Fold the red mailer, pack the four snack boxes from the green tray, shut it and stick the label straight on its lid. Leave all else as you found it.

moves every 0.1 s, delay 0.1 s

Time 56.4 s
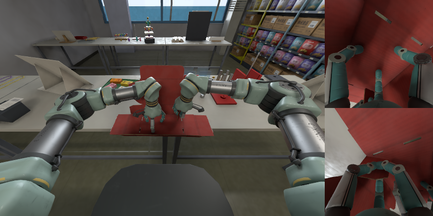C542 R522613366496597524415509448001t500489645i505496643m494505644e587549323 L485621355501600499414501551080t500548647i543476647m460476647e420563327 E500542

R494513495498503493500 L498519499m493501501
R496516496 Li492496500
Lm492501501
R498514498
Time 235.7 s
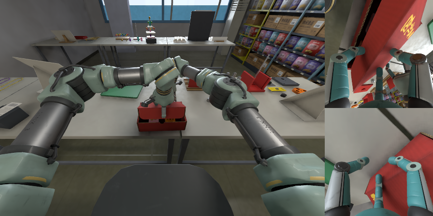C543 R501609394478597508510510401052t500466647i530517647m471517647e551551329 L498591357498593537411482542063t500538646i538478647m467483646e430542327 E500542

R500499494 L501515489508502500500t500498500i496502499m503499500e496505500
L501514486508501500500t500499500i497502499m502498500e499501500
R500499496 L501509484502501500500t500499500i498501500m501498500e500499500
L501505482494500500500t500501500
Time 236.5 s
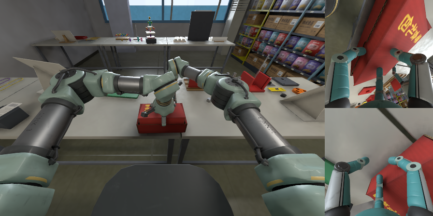C543 R501609393478597508510511401052t500466647i529517647m471519647e553551329 L498598349499594534412483544063t500538646i536479647m466483646e429544327 E500542

L500515501482500499500
L500515502483500499500m500497501
L500511502488501500500
Lt500501500
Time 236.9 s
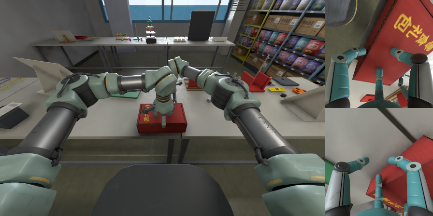C543 R501609393478597508510511401052t500466647i529517647m471517647e553551329 L498604349500599512412494547064t500540646i536479647m466482646e430549328 E500542

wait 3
Lm499498501
hold
R501499499
hold
hold
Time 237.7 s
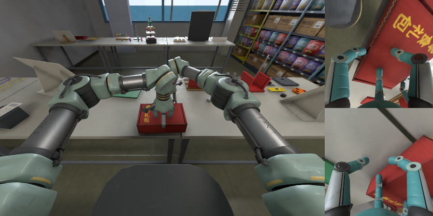C543 R501609393478597508510511401052t500466647i529517647m471517647e553551329 L498604350500600508412497547064t500540646i536479647m466482646e430550328 E500542

hold
R502488500t500509500i493496500m506496500 L500482499t500496500i498501499m503500500
R503477503t500503499i497499499m502499499 L498464501500500499500t500491499i492505498m509504499
R503468505t500508498i491495497m508495498 L488460511505500495500t500486497i485509496m516508496
R504468503t500506500i495497500m504497500 L474474521510500490500t500484496i482511495m519511494
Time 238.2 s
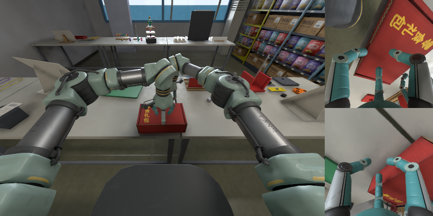C543 R502605394478597508510511401043t500471647i525515646m474515646e552549328 L498597350501600508412497547052t500533645i531482645m472484645e430546327 E500542

R509473496501501498500t500504501i497498501m502498501 L463488530514500486500t500498502i499500502m501500502
R516480488502503495500t500502501i498499501m502499501 L459493535515500485500t500497503i498501504m498499504
R522484483504504494500t500504499i496498499m504498499 L459495535515500485500t500501503i502499503m498499504
R525486480504503494500t500510496i489493495m512493495 L460495535516500485500t500497501i497502501
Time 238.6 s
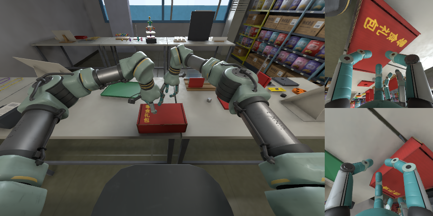C543 R506596393482598510509512401032t500476647i521512646m478513646e555543328 L486592361517596524412504547035t500525646i523486646m478488646e414547324 E500542

R523487482503503494500t500500499i500500501m501499500 L465495530514500486500t500499499i498501499m502501499
R514492488t500497501i503502502 L478496519510500491500t500492497i490506496m509505496
Rt500495502 Lt500499500i497501500m501500500
R501499498500500500500 Lt500497499i496502499m504502499
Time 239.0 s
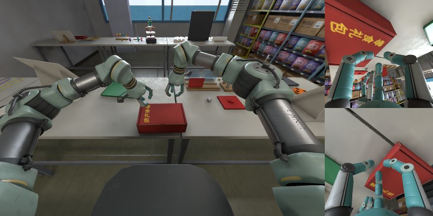C543 R513592388488598514506515401027t500478646i519511646m481511646e566538327 L475591372531587538413510549023t500520645i517490645m484491645e397556316 E500542

L501499499t500492497i491505496m510506496
Lt500502501i502499501m497499501
hold
R501498497 L499498500501500499500
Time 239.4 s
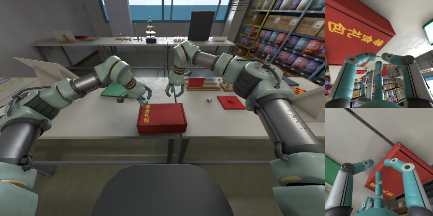C543 R513592388488598515506515401029t500477646i520511647m480511646e566538326 L475591372531587538413510549018t500518645i515491644m486492644e397557316 E500542

R506495494501501499500 L493497506503500497500
R513492490502502497500 L485496514506500494500m499499501
R519488486503502495500 L474496523510499490500
R522486483503503494500 L467495530514499487500
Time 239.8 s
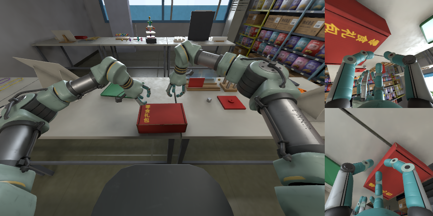C543 R515591386491598516505517402029t500477646i520511647m480511646e569537326 L471590375535584542414512549028t500522646i519489646m481489646e394558314 E500542

R523485482503503494500 L461496533515500485500
R521486482503503494500 L462495533515500485500
R515491488502502496500 L474497522511500490500
R508495494 L488497510
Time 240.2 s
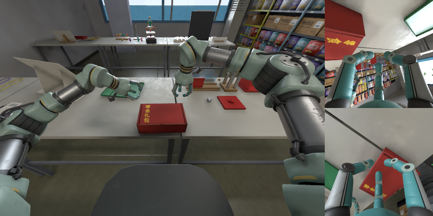C543 R524586381499598520503520402029t500477646i520512647m480511646e577532323 L458589388549567556416518551028t500522646i519489646m481489647e385568306 E500542

L498498502502500499500
hold
hold
R500499498
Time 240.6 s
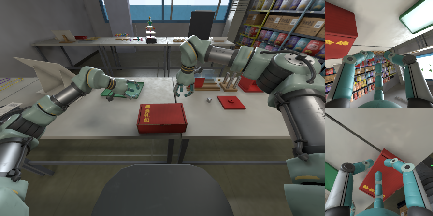C543 R525586380499598521503521402029t500477646i520512647m480511646e579531322 L457589389550565558417518552028t500522646i519489646m481489647e383571304 E500542

hold
L503498498
L504498498
L504498498
hold
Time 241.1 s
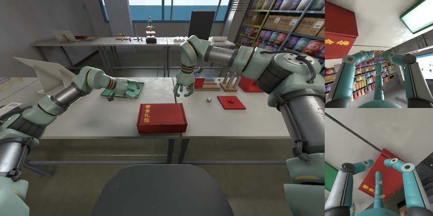C543 R525586380499598521503521402029t500477646i520512647m480511646e579531322 L457588389550565558417518552028t500522646i519489646m481489647e384571304 E500542

hold
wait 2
L501498499500500499500
L502497498500500497500
L503495498500501495500e499500499
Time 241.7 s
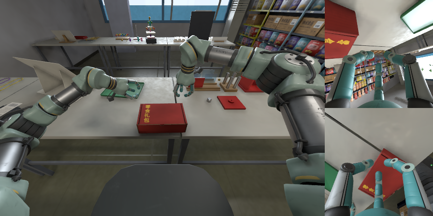C543 R525586380499598521503521402029t500477646i520512647m480511646e579531322 L458588389551564558417519552028t500522646i519489646m481489647e384571304 E500542

L504493497501501493500e497498498
L504491498501502491500e496497497
L505489497501502489500e495498496
L504486498501501486500e494501494
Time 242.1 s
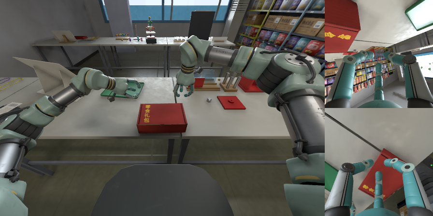C543 R525586380499598521503521402029t500477646i520512647m480511646e579531322 L459586389557559557420526554028t500522646i519489646m481489647e382570303 E500543

L504483498502500484500e493501493
L503480498502499482500e492500492
L500476499502499479500e491499491
L495473501502497477500e490499490
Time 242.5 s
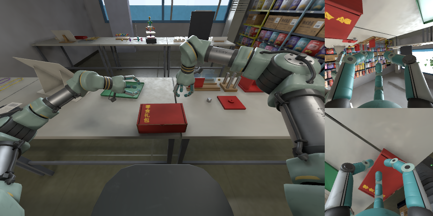C543 R525586380499598521503521402029t500477646i520512647m480511646e579531322 L460580388568545558426541554028t500522646i519489646m481489647e379570300 E500542

L490470504502495475500e490500489
L484467506502492473500e489499488
L477465509502490472500e489499487
L468465511502487471500e489499487
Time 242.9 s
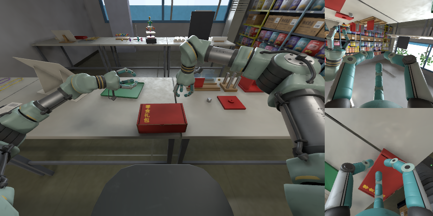C543 R525586380499598521503521402029t500477646i520512647m480511646e579531322 L456569391574520564439561550028t500522646i519489646m481489647e375569296 E500542

L458465513502484470500e489500486
L449468515502481470500e488499484
L439471516501479470500e489499485
L430476515501476471500e489499484
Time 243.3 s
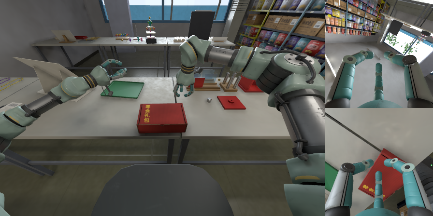C543 R525586380499598521503521402029t500477646i520512647m480511646e579531322 L440556396562493578457580541028t500522646i519489646m481489647e370567290 E500542

L421482513500473472500e489499483
L414490509499471473500e490498484
L409498505497469474500
L406505499496468476500
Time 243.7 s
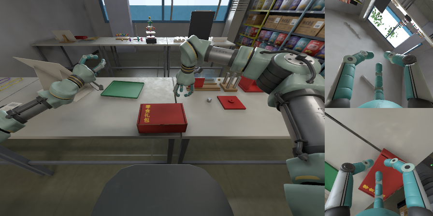C543 R525586380499598521503521402029t500477646i520512647m480511646e579531322 L409550402527478594475592529028t500522646i519489646m481489647e365566283 E500542

L405512492495467478500e491497484
L406519485495466480500e492496485
L410524477494466483500e492496484
L416527471492467485500e493496485
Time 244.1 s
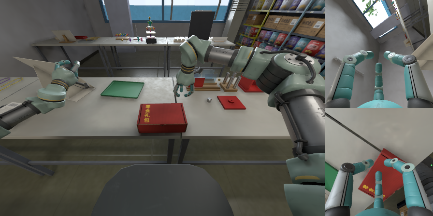C543 R525586380499598521503521402029t500477646i520512647m480511646e579531322 L373556399482482597492598517028t500522646i519489646m481489647e361565276 E500543

L422529465491469487500e494497487
L430529462491471488500e495496489
L437528459491472490500e495496488
L446526458490474492500
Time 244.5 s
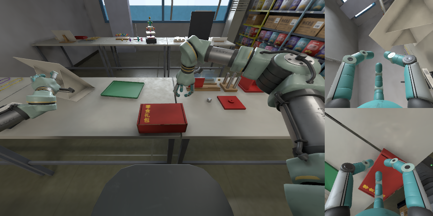C543 R525586380499598521503521402029t500477646i520512647m480511646e579531322 L344568386445498584504600505028t500522646i519489646m481489647e358563269 E500542

L454524458490477493500
L462521460491479494500
L468518463492482495500
L475515467492485496500
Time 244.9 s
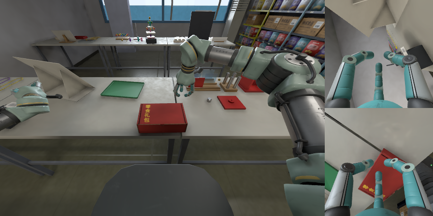C543 R525585380499598521503521402029t500477646i520512647m480511646e579531322 L326577371424512564513599496028t500522646i519489646m481489647e357562265 E500542

L480511472493488497500
L486507478495490498500
L491504485497493499500e500497501
L496502491498496499500
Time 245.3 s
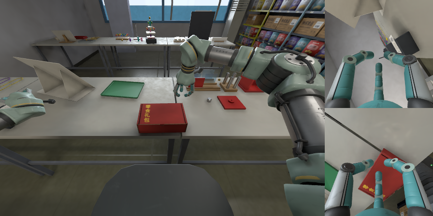C543 R525585380499598521503521402029t500477646i520512647m480511646e579531322 L319582361416520551517598490028t500522646i519489646m481489647e356561262 E500542

hold
hold
hold
L501498499
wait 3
B501501500
B507506500
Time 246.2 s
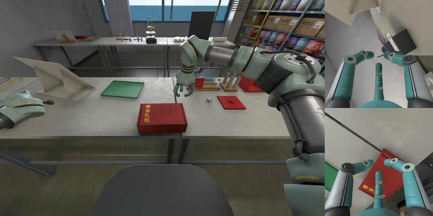C543 R525585380499598521503521402029t500477646i520512647m480511646e579531322 L318583360415521549518598489028t500522646i519489646m481489647e356560262 E500542

L500498500 B517514500
B529523499
B538531499
B545536499
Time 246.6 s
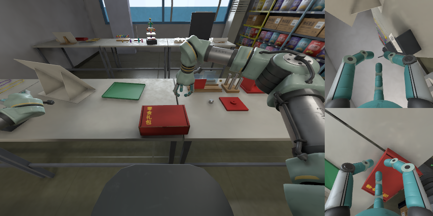C542 R524585381499598521503521402029t500477646i520512647m480511646e577531325 L317581361415521549518598490028t500522646i519489646m481489647e354560264 E500543

B548539500
B549540500
B547538499
B542534499
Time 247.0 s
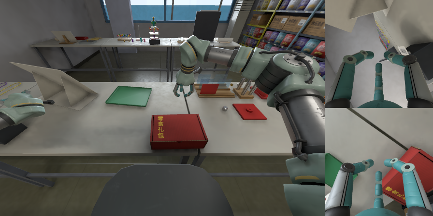C543 R525586380500598520503520402029t500477646i520512647m480511646e579531322 L318583360415521549519598489028t500522646i519489646m481489647e356560262 E500542

B535529500
B526521500
B516512500
hold
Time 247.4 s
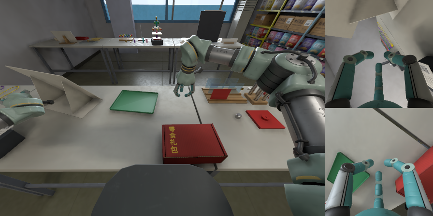C543 R525586379500598520503520402029t500477646i520512647m480511646e581531321 L318583359415521549519598489028t500522646i519489646m481489647e357560260 E500542

hold
hold
hold
hold
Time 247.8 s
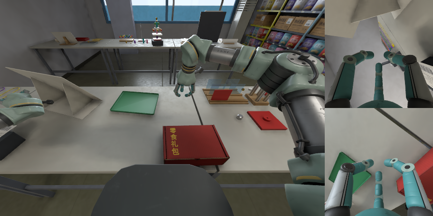C542 R525585380499598521503521402029t500477646i520512647m480511646e579531323 L318581360415521549518598490028t500522646i519489646m481489647e355560262 E500542

hold
hold
hold
R502498498 L499506493501492502500
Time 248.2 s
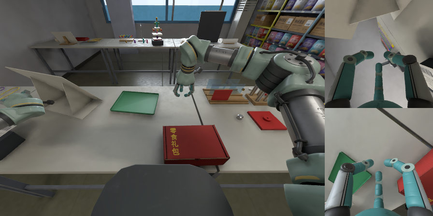C543 R525586380500598520503520402029t500477646i520512647m480511646e579531322 L318583360415521549518598489028t500522646i519489646m481489647e356560262 E500542

L496516489501485503500
L494524487501479504500
L493524486501478505500
L493523485501478505500
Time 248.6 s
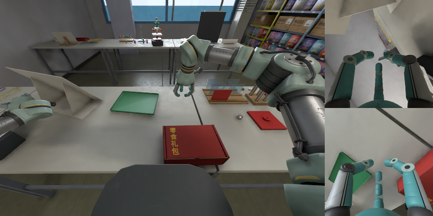C543 R525585380499598521503521402029t500477646i520512647m480511646e579531323 L316588357409518536517598493028t500522646i519489646m481489647e358564267 E500542

L493522484501478505500
L493522485501478505500
L493523485501478505500
L492523486501478505500
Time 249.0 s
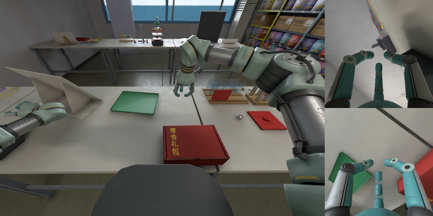C543 R525585380499598521503521402029t500477646i520512647m480511646e579531322 L312596351401512510512599498028t500522646i519489646m481489647e363572277 E500542

L493522486500479504500
L496514490500485503500
hold
hold
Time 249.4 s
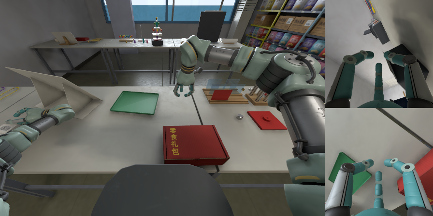C543 R525586380499598521503521402029t500477646i520512647m480511646e579531322 L310605346401507484507600501028t500522646i519489646m481489647e372580287 E500542

hold
hold
L497499491500495500500e504498507
L494500485500490500500
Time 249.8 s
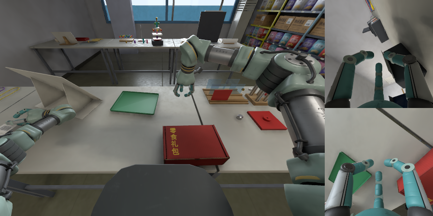C543 R525585380499598521503521402029t500477646i520512647m480511646e579531322 L309605345402507483506600501028t500522646i519489646m481489647e372581288 E500542

L494499482501489500500
L496498484501491500500
L499498489
L500498494500497500500
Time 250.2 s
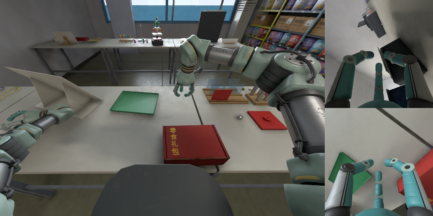C543 R525585380499598520503520402029t500477646i520512647m480511646e579531322 L307605340404507472506600502028t500522646i519489646m481489647e374581289 E500542

hold
Lt500496500i497502500m504502500
Lm505503500
Lt500495500i496502500
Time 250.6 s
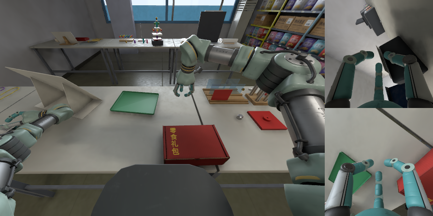C543 R525585380499598521503521402029t500477646i520512647m480511646e579531322 L307605339405507469506600502027t500521646i518489646m482489647e374581290 E500542

L501498498t500495500i496502500m505503499
Lt500496500i496502500m505503500
Lt500495500i496502500
Lt500495500i496502500m504502500
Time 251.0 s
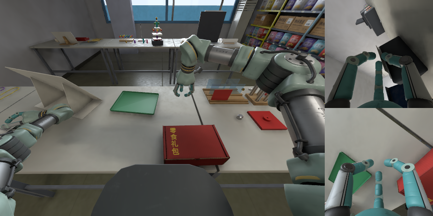C543 R525585380499598521503521402029t500477646i520512647m480511646e579531322 L307605339405507469506600502014t500515646i514492646m488493646e374581290 E500542

Lt500495500i496502500m505503500
Lt500495500i496503500m505503500
Lt500495500i496503500m505503500
Lt500495497i494504496m507504495
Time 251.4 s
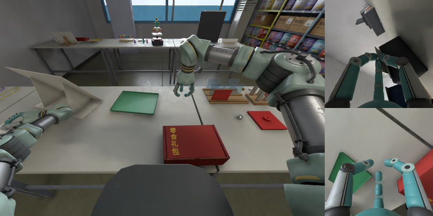C543 R525585380499598521503521402029t500477646i520512647m480511646e579531322 L307605339405507469506600502004t500509647i510494647m492495647e374581290 E500542

Lt500483489i480512484m521513483
Lt500473480i469519471m531519469
Lt500471478i467520468m533520465
hold
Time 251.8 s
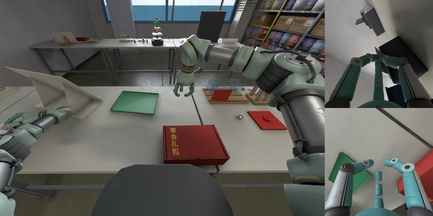C543 R525585380500598521503521402029t500477646i520512647m480511646e579531322 L306606339405507469506600502000t500507646i506496645m496497645e374581290 E500542

L503498499
hold
L503499499
hold
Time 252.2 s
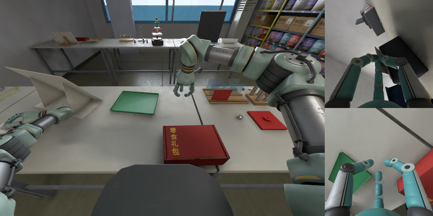C543 R525585380499598521503521402029t500477646i520512647m480511646e579531322 L306605339405507469506600502000t500507645i505496644m496497645e374581290 E500542

L503499499
L503499499
hold
L502499499
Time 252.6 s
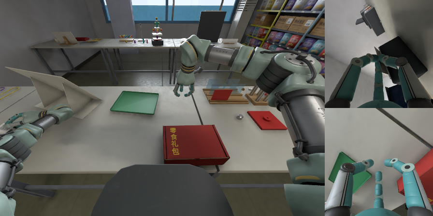C543 R525585380499598521503521402029t500477646i520512647m480511646e579531322 L307606339405507469506600502000t500507645i505496644m496497645e374581290 E500542

L502498501
L503497503
L503496505
L503496508500501500500i469519469
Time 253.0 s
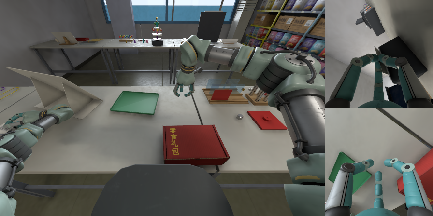C543 R525585380499598521503521402029t500477646i520512647m480511646e579531322 L306606339405507469506600502000t500507645i505496644m496497645e375581291 E500542

L502494512500503500500
L500490512500504500500
L499482510500505500500
L500474507500507500500
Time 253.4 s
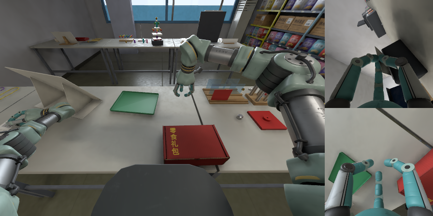C543 R525586380499598520503520402029t500477646i520512647m480511646e579531322 L307605343404507471506600502000t500507645i505496644m496497645e376580293 E500542

L504467504500509500500
L510461499501512500500
L517459492501514500500e471480465
L523459486500515500500
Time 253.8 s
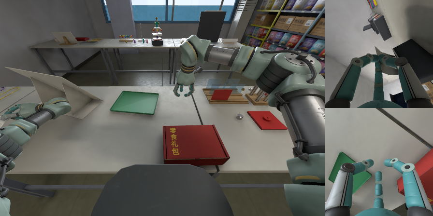C543 R525585380499598521503521402029t500477646i520512647m480511646e579531322 L307594346402507482507600501000t500507645i505496644m496497645e370576287 E500542

L520470487500512501500
hold
L504495497
hold
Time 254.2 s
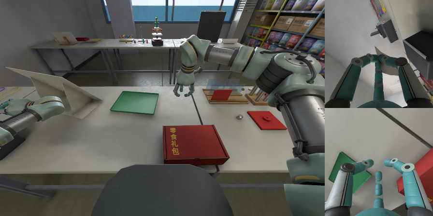C543 R525585380499598521503521402029t500477646i520512647m480511646e579531323 L314583343400507497507600501000t500507645i505496644m496497645e362570275 E500542

hold
hold
hold
hold
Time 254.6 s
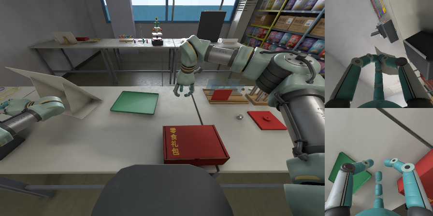C543 R525586380499598520503520402029t500477646i520512647m480511646e579531322 L314584343400506497506600501000t500507645i505496644m496497645e362570275 E500542

hold
hold
B498499499
B489497494
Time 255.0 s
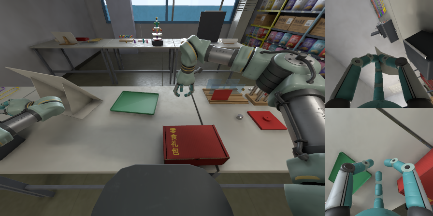C543 R525585380499598521503521402029t500477646i520512647m480511646e579531322 L314584343400506497506600501000t500507645i505496644m496497645e362570275 E500542

B474494486
L503495495500500500500 B459491478
B448488473
B443487470
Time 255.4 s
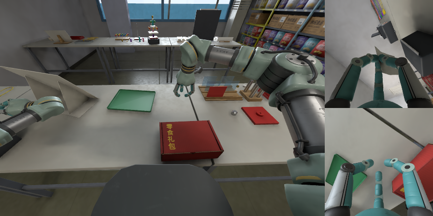C543 R525586379500598520503520402029t500477646i520512647m480511646e581530319 L314584342400506497506600500000t500507645i505496644m496497645e362570272 E500542

L501499498 B442487469
B447488471
B457489476
R499501502 B470492483
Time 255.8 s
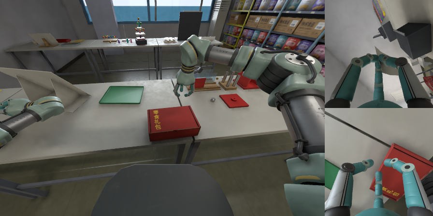C542 R525585381499598521503521402029t500477646i520512647m480511646e578531323 L313583343400506497506600500000t500507645i505496644m496497645e361570276 E500543

B484496492
hold
hold
hold
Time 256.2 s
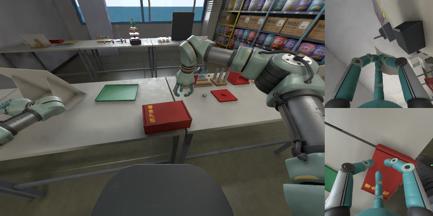C542 R524585381499598521503521402029t500477646i520512647m480511646e578531324 L313583344400506497506600500000t500507645i505496644m496497645e362570277 E500543

hold
hold
hold
hold
